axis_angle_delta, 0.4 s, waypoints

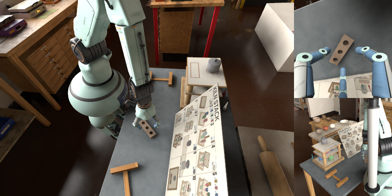R 261 -169 52, -1 0 -100, 71 70 0, 72, tips 0 -44 146, 38 22 147, -38 22 146. Base. Camera 387 -547 705, -18 62 -76, 98 18 -9

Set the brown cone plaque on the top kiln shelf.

position: 0.2 -0.3 -2.2; rotation: -0.88 -0.07 -0.46 0.1; gripper: 7.2; thumb: 0.0 0.0 0.0; index: 0.0 0.0 0.0; middle: 0.0 0.0 0.0
